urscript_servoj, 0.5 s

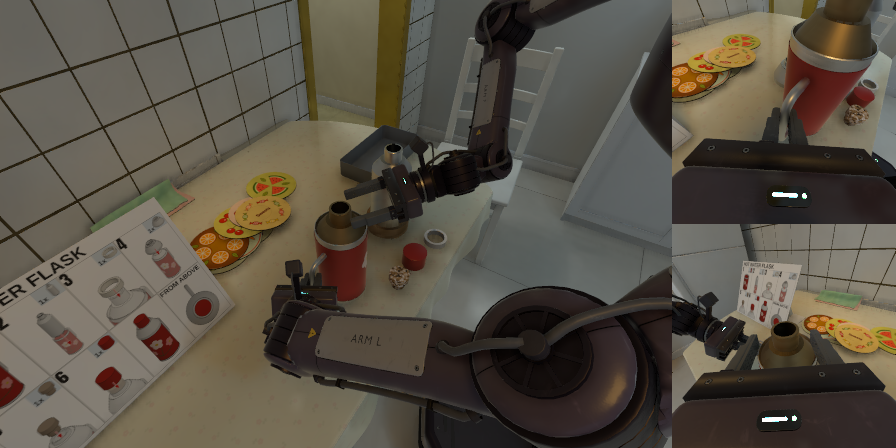R joints 49 41 -118 102 62 -32 -128, 501 -80 248, 91 31 -26, 32 -95 0, 74. L joints 49 17 -84 37 -30 41 -154, 570 16 127, 13 -87 -47, -99 -14 0, 11. Torso joints 909. Base. Camera 415 413 689, 17 -70 -70, -98 -20 -4
servoj([0.8478, 0.7222, -2.0680, 1.7832, 1.0785, -0.5580, -2.2389]) # right
rq_move(83) # right
servoj([0.8612, 0.3049, -1.4586, 0.6386, -0.5306, 0.7218, -2.6960]) # left
rq_move(229) # left
set_torso([0.909])
set_base([0.000, 0.000, 0.0000])

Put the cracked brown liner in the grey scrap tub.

servoj([0.8547, 0.6754, -2.0292, 1.6885, 0.9967, -0.5596, -2.1587]) # right
rq_move(176) # right
servoj([0.8589, 0.3085, -1.4556, 0.6447, -0.5276, 0.7197, -2.6990]) # left
rq_move(255) # left
set_base([0.000, 0.000, -0.0002])
